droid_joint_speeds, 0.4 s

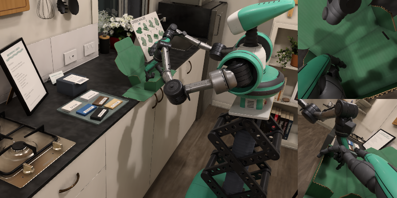R joints 68 34 -37 76 107 -84 -48, 555 -108 1017, -9 38 -92, 15 92 36, 37, tips 70 91 82, 26 141 100, 4 143 111, -17 128 112, -39 99 102. L joints 69 20 -53 95 44 -107 61, 521 42 933, -31 -5 -95, -94 -14 31, 66, tips 17 9 122, 15 -100 125, 6 -44 74, -10 -40 66, -21 -39 60. Torso joints 230. Base. Camera -107 1498 1631, 37 -81 -46, -90 -44 6

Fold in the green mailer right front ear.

[0.00, 0.00, 0.00, 0.00, 0.00, 0.00, 0.00, 0.70, 0.011, -0.009, 0.002, -0.004, -0.020, 0.021, 0.000, -0.025, 0.025, 0.006, -0.022, 0.018, 0.015, -0.006, 0.010, 0.00, 0.00, 0.00, 0.00, 0.00, 0.00, 0.00, 0.47, 0.000, 0.000, 0.000, 0.002, 0.000, 0.000, 0.000, 0.000, 0.000, 0.000, 0.000, 0.000, 0.000, 0.000, 0.000, 0.000, 0.000, 0.000, 0.000]
